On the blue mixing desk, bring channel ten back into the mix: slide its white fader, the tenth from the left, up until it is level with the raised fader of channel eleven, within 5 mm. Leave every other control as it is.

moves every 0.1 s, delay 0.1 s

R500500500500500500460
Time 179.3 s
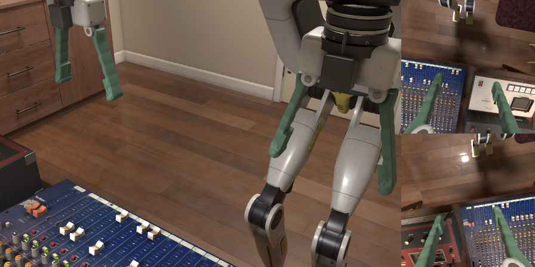C530 R448579423500600500583500444124e432481491 L542575355500600500583500444124e612484351

R505503497499500500460
R512508492498500501460
R520515485498500502460
R527521480498500502460
R533526477498500501460e510509468
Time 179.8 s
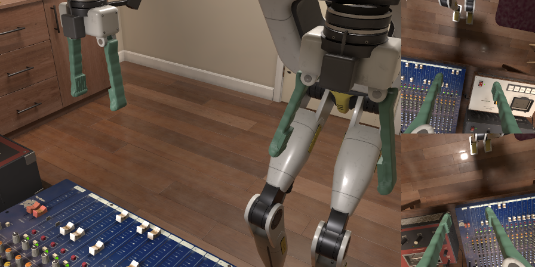C530 R455583418498600498583500444081e433483487 L541575355500600500583500444124e612484351

R535529475498500501460
R534532474497500501460
R533534474497500501460
R529537475497500501469e511538465
R526540476497500501500e507551470
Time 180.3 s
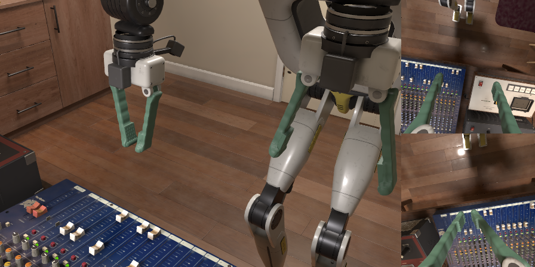C530 R475603403495600494583500444002e441497463 L542575355500600500583500444124e612484351

R520541479497500501500e508547474
R514539482497500502500
R509534485
R504530491
R499521494
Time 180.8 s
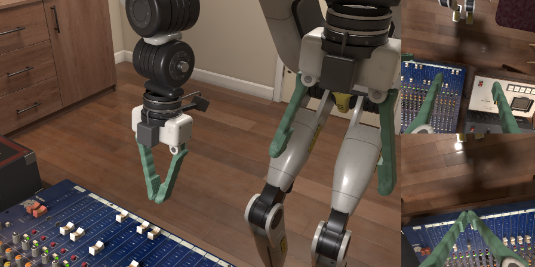C530 R482623394493599491582500443000e446516452 L542575355500600500583500444124e612484351

R498514497
R499507498
R500503499
hold
hold
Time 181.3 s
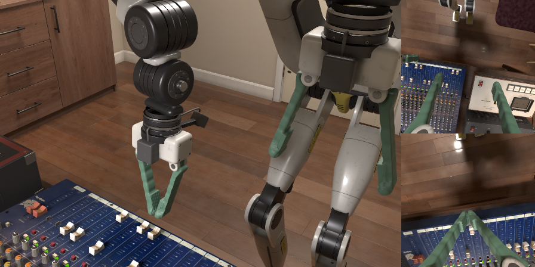C530 R482627393493599490582500443000e447519451 L542575355500600500583500444124e612484351

hold
R498501497
R496502494
R495502492
R493500489
R491499487
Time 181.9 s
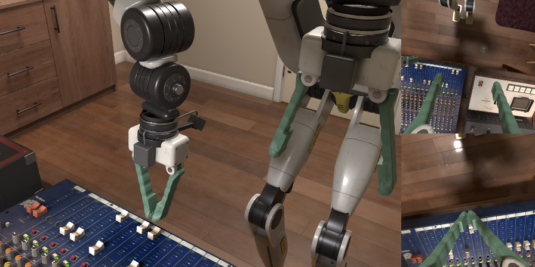C530 R480628390493599490583500444000e447519450 L541575355500600500583500444124e612484351

R490498486e505496495
R489498483
R487498481
R487498481
R486498481
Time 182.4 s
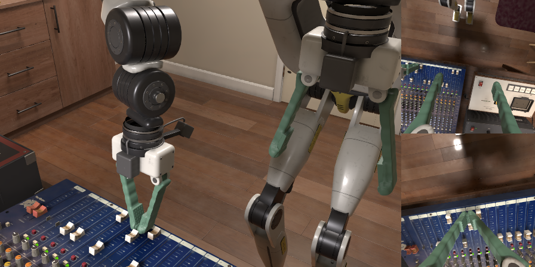C530 R473627381493599490582500443000e451519447 L542575355500600500583500444124e612484351

R488498482
R490499485
R492499488
R494499491
R496499494
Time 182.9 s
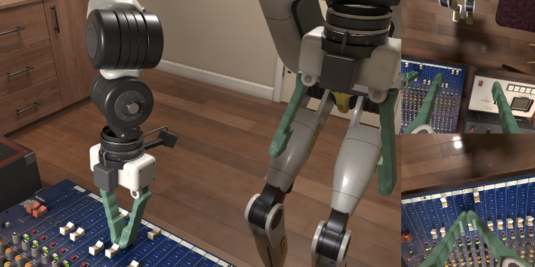C530 R468626372493599491583500443000e455519443 L541575355500600500583500444124e612484351

R498500497
hold
hold
R502495503
R504489506500500500540e496488504
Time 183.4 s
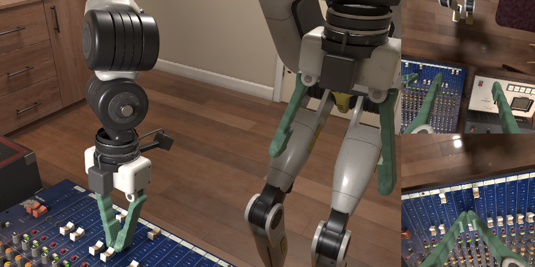C530 R467626371493599490583500444000e455519443 L541575355500600500583500444124e612484351

R506481510500500500540
R507475513500500500540
R507470517500500500540
R507467521500500500540
R507466525501500500540
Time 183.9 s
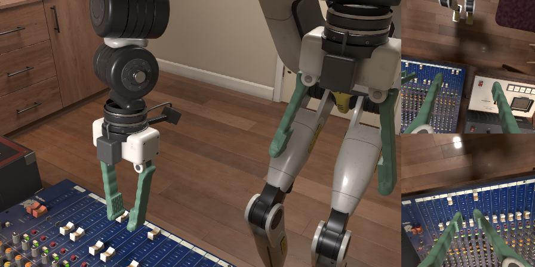C530 R471613379493599489583500444043e449509450 L541575355500600500583500444124e612484351

R506468527501500500540e487476518
R505474527501500499540e491471518
R505480525501500499540e494473516
R504486520501500500531
R502492514
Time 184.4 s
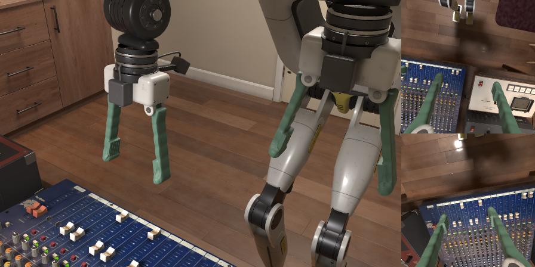C530 R474598392493599489583500444114e444496459 L542575355500600500583500444124e612484351

R501496507
hold
hold
hold
hold
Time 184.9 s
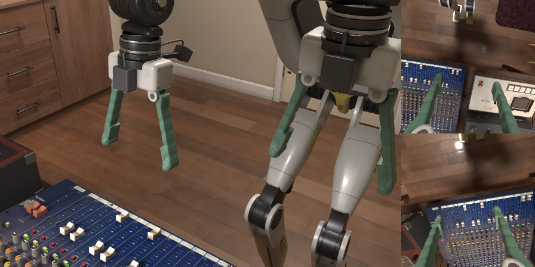C530 R474597395493599490583500444124e443496460 L541575355500600500583500444124e612484351

hold
hold
hold
hold
hold
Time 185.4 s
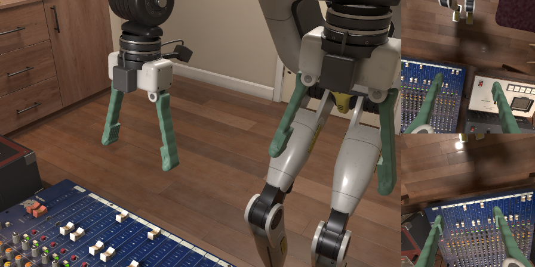C530 R474597395493599490583500444124e443496460 L541575355500600500583500444124e612484351

hold
hold
hold
hold
hold
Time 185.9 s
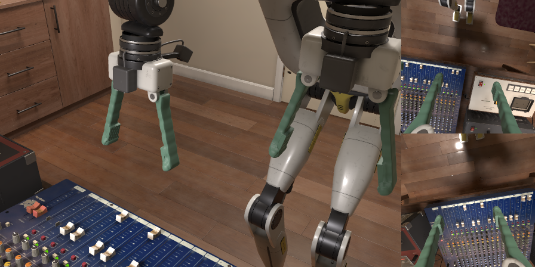C530 R474597395493599490583500444124e443496460 L541575355500600500583500444124e612484351

done
